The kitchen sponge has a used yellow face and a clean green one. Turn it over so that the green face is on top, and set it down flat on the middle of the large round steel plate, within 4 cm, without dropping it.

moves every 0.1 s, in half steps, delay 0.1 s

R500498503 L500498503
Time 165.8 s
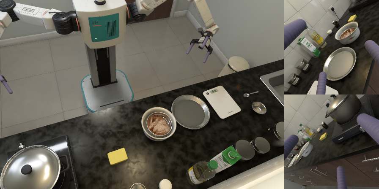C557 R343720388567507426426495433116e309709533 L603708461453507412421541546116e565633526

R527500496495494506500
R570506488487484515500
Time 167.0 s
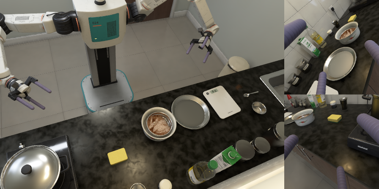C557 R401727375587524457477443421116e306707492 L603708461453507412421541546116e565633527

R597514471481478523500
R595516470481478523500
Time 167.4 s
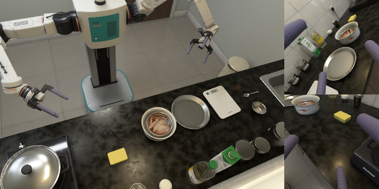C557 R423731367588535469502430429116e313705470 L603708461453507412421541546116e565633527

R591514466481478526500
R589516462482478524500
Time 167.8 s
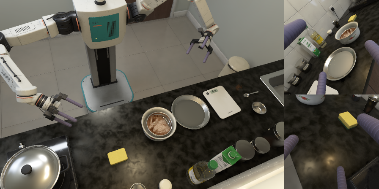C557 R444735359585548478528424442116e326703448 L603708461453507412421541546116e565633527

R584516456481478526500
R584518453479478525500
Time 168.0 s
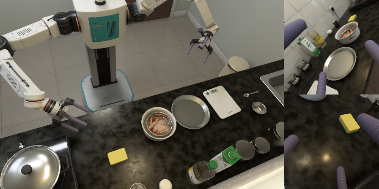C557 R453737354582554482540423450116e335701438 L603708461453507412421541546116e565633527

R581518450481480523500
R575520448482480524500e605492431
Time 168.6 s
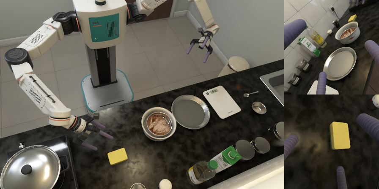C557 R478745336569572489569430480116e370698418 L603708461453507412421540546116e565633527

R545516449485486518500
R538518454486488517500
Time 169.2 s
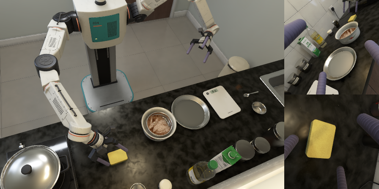C557 R492751322558581489581441499116e402699414 L603708461453507412421540546116e565633527

hold
hold
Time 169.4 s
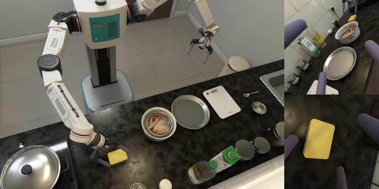C557 R491751322558581488581442499116e402699414 L603708461453507412421540546116e565633527

hold
hold
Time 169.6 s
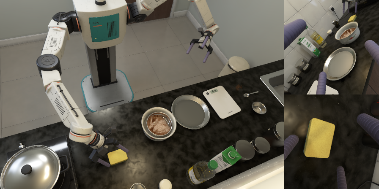C557 R491751322558581488581442499116e401699414 L603708461453507412421541546116e565633527

R497498503
R496496505
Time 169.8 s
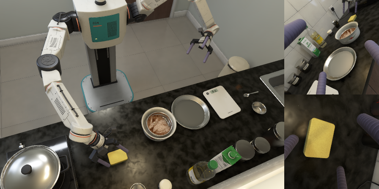C557 R491751322558581488581442499116e401699414 L603708461453507412421540546116e565633527

R495496503
hold
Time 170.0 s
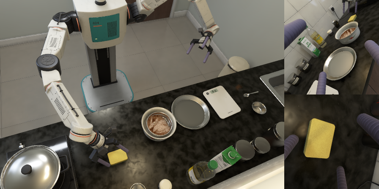C557 R491751322558581488581442499116e401698414 L603708461453507412421540546116e565633527

hold
hold
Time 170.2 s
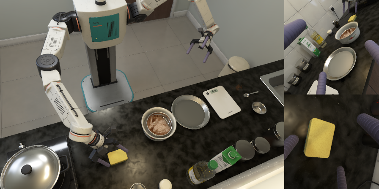C557 R491751322558581488581442499116e401699414 L603708461453507412421540546116e565633527

R505524494502504501500
R511548483505508504500
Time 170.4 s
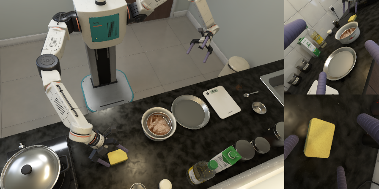C557 R491753321557581488581442497116e403699414 L603708461453507412421541546116e565633527

R516554487
R514544499
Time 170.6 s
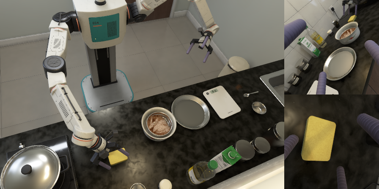C557 R493759319556582488582443495116e411703414 L603708461453507412421540546116e565633527

R508534506500502500500
R502522507
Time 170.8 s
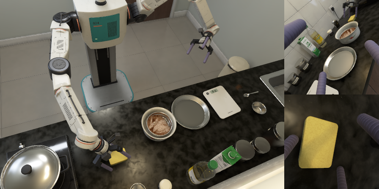C557 R495763319556582488582443494116e412704414 L603708461453507412421540546116e565633527

R498510506
R498504506
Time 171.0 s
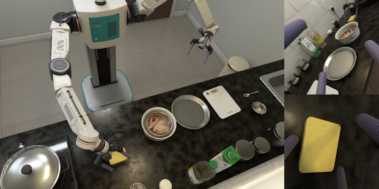C557 R495765320556582488582443494116e413706415 L603708461453507412421541546116e565633527

hold
R497498503500500500460
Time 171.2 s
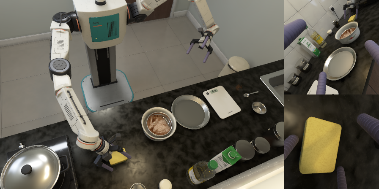C557 R495766320556582488582443494116e413706415 L603708461453507412421540546116e565633527

R496496505500500500460
R496498505500500500460
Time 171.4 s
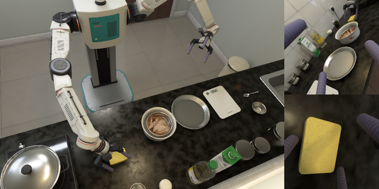C557 R495765320556582488582443494105e413706415 L603708461453507412421540546116e565633527

R496498505498500499462
hold
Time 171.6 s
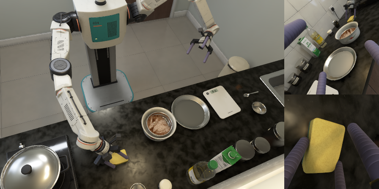C557 R495766320556582488582443494070e413706415 L603708461453507412421540546116e565633527

hold
R496496505500500500500
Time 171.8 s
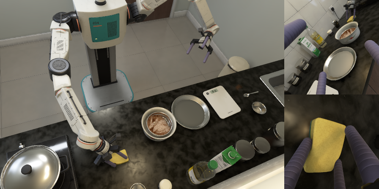C557 R495766320556582488582443494068e412706414 L603708461453507412421540546116e565633527

hold
hold
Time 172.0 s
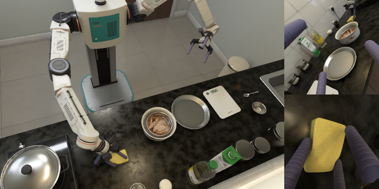C557 R495765320556582488582443494068e412706414 L603708461453507412421540546116e565633527

hold
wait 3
R495496506
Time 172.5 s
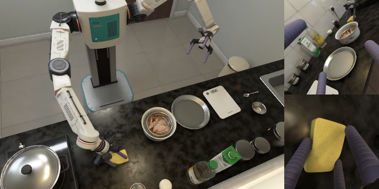C557 R495765320556582488582443494068e412706414 L603708461453507412421540546116e565633527

hold
hold
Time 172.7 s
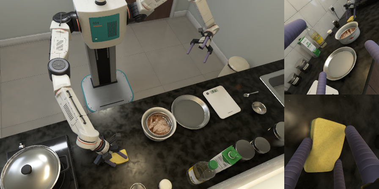C557 R495765320556582488582443494068e411705414 L603708461453507412421540546116e565633527

hold
R498478514e490498497 L492496485493506486490
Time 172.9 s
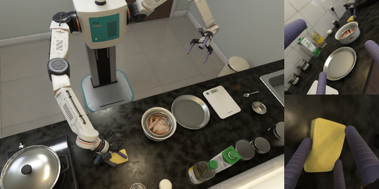C557 R495765320556582488582443494068e411705414 L603708461453507412421540546116e565633527

R499460526503502500500e471488497 L483496467488512474500
R500454531514508496500 L478496461486514470500
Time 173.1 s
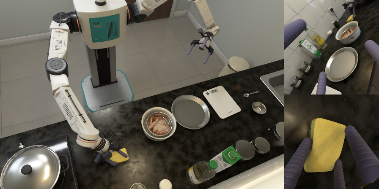C557 R495761323556582488582443493068e406704414 L602708457449508414427550547107e565633527

R509456536526512493500 L479494459484514469500
R515462538532514493500 L482496459484512469500
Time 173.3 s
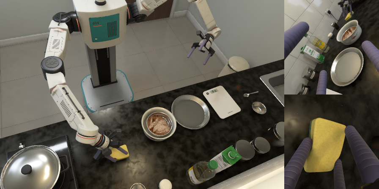C557 R496757326557582493580442484068e406702414 L599708453446509417437561548106e566634526

R518462538533514491500 L484498460484512469500
R517462535535516490500 L481498461484514469500
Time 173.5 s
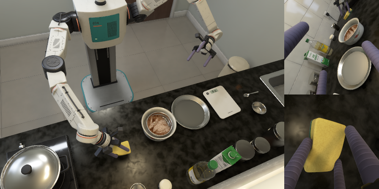C557 R498753330560580500577443472068e408700414 L598708448443511419447571546106e566634525

R519464537533516491500 L481494461484514469500
R522466539535514493500 L481494461484514469500
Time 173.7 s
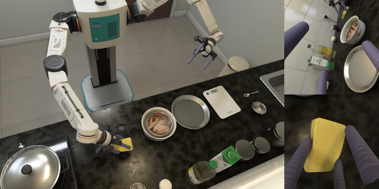C557 R500750332562578505574444462068e409700414 L596708444440512421456578545106e566634525

R523466538535514493500 L481496461486514467500
R526468537533516491500 L481498461486514467500
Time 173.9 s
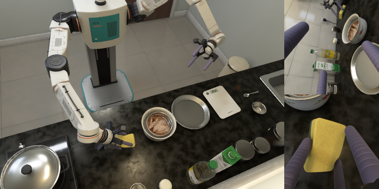C557 R504745337565575513569449448068e413699415 L594707438437516424472587542106e566635522

R526470537533516491500 L481498461484514469500
R527470536533516491500 L479496459484512469500
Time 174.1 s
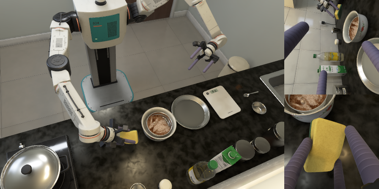C557 R507742341569571518563454438068e413699415 L592707434435519427485592537106e565636520

R530470536533516491500 L482496459484512469500
R530472536535514490500 L482496459484514469500
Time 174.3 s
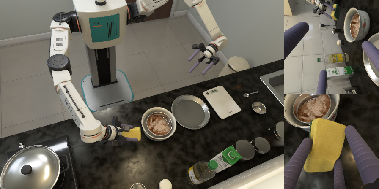C557 R511739344572566522558461428068e414699415 L591707429434523429498595532106e564636518

R530474536535514490500 L482498459484514469500
R533474535533516491500 L482498459484512469500e497506479
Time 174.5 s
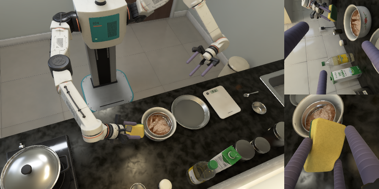C557 R515736348576560527552470420068e414700415 L589707424432527431512596526106e564636516

R533472533533516491500e499516502 L484496460484512469500
R533474533532516490500 L482496462484514469500e492508475
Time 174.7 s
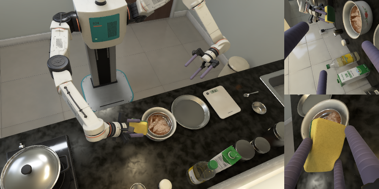C557 R519733351579554529546479414068e413701415 L587707419433531433524595519106e563636514

R533478533533516491500e500516500 L482498459484514466500e491514482
R535480529533516491500 L483500457486512467500e485512474
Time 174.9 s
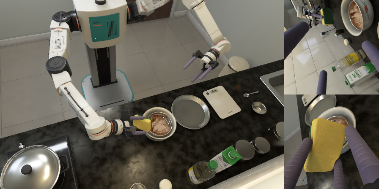C557 R523732354582548530540489409068e411703414 L586708414433536435537592512106e562637513

R538472529532516490500 L485494459484512469500e481504466
R537480531535516490500 L481500461484514469500
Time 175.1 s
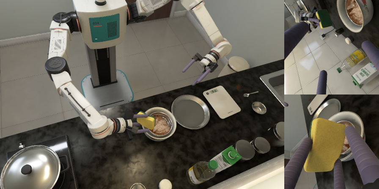C557 R528729357586541531534499406068e410703414 L584707410434540436549587504106e560637510

R537480528535516490500 L482498459484514469500
R538482526533516491500 L485498459483514467500
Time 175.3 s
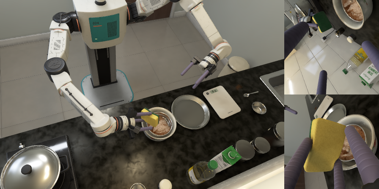C557 R533727360589534530528511405068e409705414 L583707405435544438559581496106e559637507

R538482526533516491500 L485498459484512469500
R538482526532516490500 L485498459484512469500
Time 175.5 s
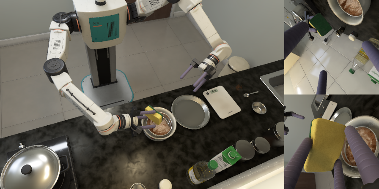C557 R537725363592527529523523405068e408706414 L581708400438548438568572488106e557638505

R539484525532516490500 L482498459484514469500
R539484522533516491500 L484498460484514469500
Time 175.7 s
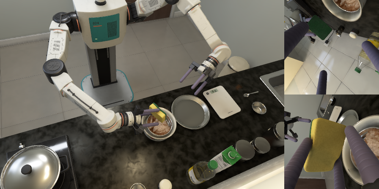C557 R542723365594521526518534408068e407707414 L580708395440552439575563479106e555638502

R540486523533516491500 L485500459483512467500
R540488523533516491500e506526502 L485502459483512467500e488510477
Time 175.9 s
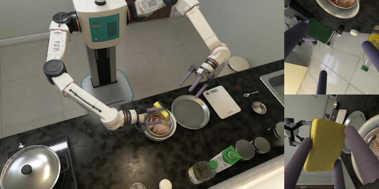C557 R547722368596515523513546412068e407708414 L578708390444555438581551472106e553638500

R539488522533516491500 L485500459484514469500e489512475
R539488522532516490500 L485500459484514469500e486512473
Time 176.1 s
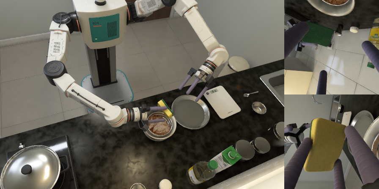C557 R551721370598509518510557418068e407711414 L577708385447558438585539464106e551639498

R539490522532516490500 L483504457484512469500e485512474
R534494518528514492500 L482508462484512469500e485512477
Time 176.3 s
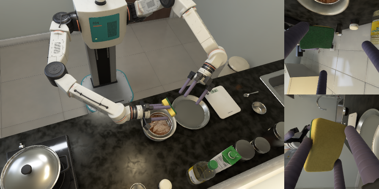C557 R556720372599504513507566425068e408713414 L575709380451560437587527458106e550640496

R527494515524512494500 L483508467486512473500e487512478
R514494509 L490502481493506484500e493510484
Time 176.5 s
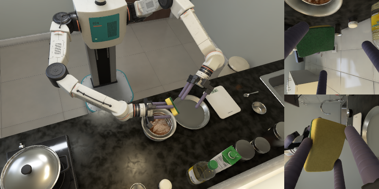C557 R560720373600501509505573432068e409715415 L573710376454562436586515452106e548640494

R503498505504502498500
hold
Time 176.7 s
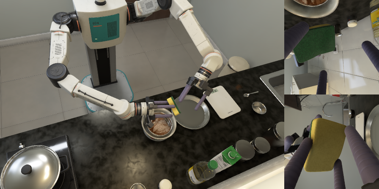C557 R560720374600500508505574433068e409715415 L573711375455563436587512451106e547640494

L497498503
hold
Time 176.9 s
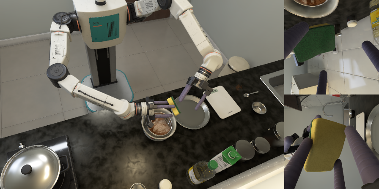C557 R560720374600500508505574433068e409716415 L573710375456563436587512452106e547640494

L497498503498500499500
R497496500
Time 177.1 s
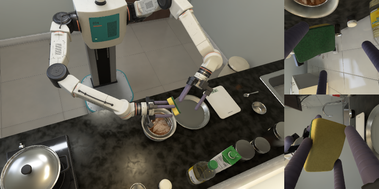C557 R560720374600500508505574433068e409716415 L573711375456563436587512452106e547640494

R497496500
hold
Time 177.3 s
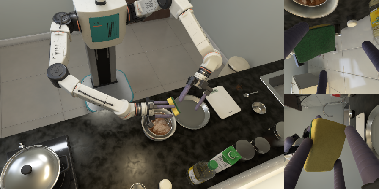C557 R560720374600500508505574433068e409715415 L573711375456563436587512452106e547640494

R499498502
hold
hold
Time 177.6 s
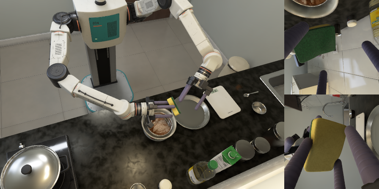C557 R561720373600500508505574433068e410715415 L573711375456563436587512452106e547640494

hold
L484518482506500502500
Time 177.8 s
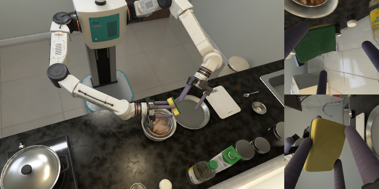C557 R561720373600500508505574433068e410715415 L573711375456563436587512452106e547640494

L471538466510500503500
L471542466507500504500
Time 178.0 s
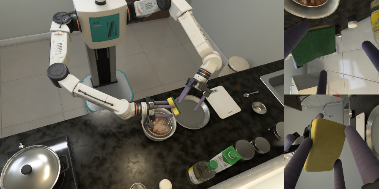C557 R561720374600500508505574433068e410715415 L571713373455564438587514452106e547641492

L479528475503500503500
L483516486
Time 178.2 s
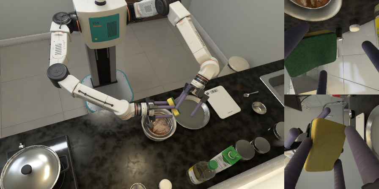C557 R561720373600500508505574433068e410715415 L568719368454565440586517452106e546647486

L488508493
hold
